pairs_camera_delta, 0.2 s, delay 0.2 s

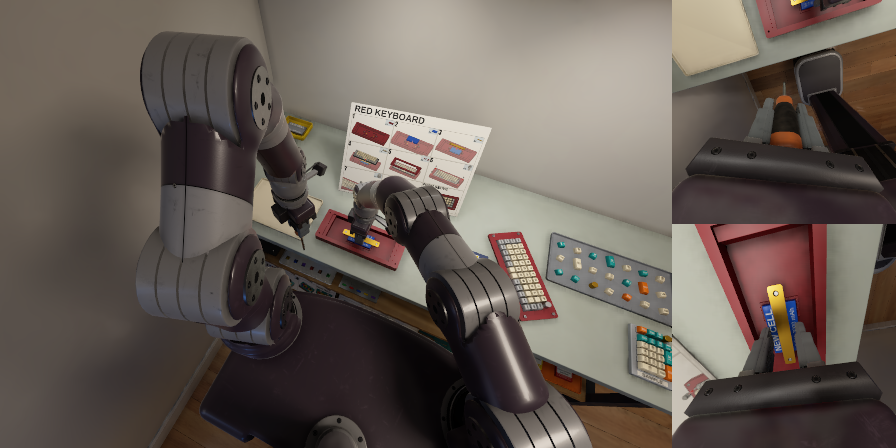R 82 36 968, 0 50 87, -42 79 -45, 32. L -90 5 734, 0 50 87, 64 66 -38, 30. Base. Head 24 60. Camera 1754, 0 -50 -87

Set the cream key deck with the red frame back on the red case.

R: position x=+44 y=-11 z=-48 rotation rx=-0.2 ry=+2.6 rz=+4.6 grip=+57 | L: position x=+0 y=+0 z=+0 grip=-30 | base forward=+0 left=+0 turn_left=+0.0
